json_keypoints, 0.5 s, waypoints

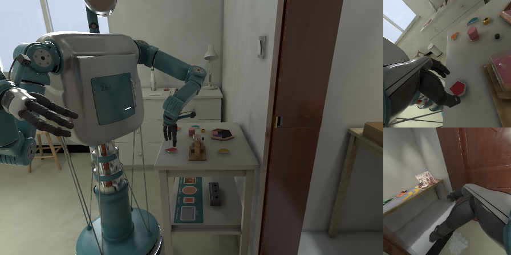R 424 -366 329, 54 66 -53, 80 -60 6, 96, tips 15 -12 123, 21 106 124, 4 106 125. L 292 154 56, 1 1 -100, 85 -53 1, 65, tips 15 -7 124, 24 -87 125, 7 -87 125. Base. Camera 917 -629 485, -51 79 -34, 84 54 -2
{"right": {"points": [359.0, -445.1, 392.5, 377.5, -331.2, 325.7, 469.8, -401.2, 332.8], "thumb": [15.0, -12.0, 123.1], "index": [21.2, 105.6, 124.3], "middle": [4.0, 106.3, 125.3]}, "left": {"points": [290.5, 153.2, 175.7, 327.9, 131.5, 56.0, 256.1, 176.5, 55.4], "thumb": [14.7, -6.9, 123.9], "index": [23.7, -86.6, 125.0], "middle": [6.6, -86.9, 125.2]}, "base": [0.0, 0.0, 0.000]}

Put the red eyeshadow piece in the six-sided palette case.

{"right": {"points": [358.8, -444.9, 393.0, 377.3, -331.0, 326.3, 469.6, -400.9, 333.4]}, "left": {"points": [290.9, 153.5, 164.8, 326.9, 130.2, 44.9, 255.5, 176.4, 44.6], "thumb": [14.7, -6.1, 124.0], "index": [23.7, -86.8, 125.0], "middle": [6.5, -86.5, 125.2]}}
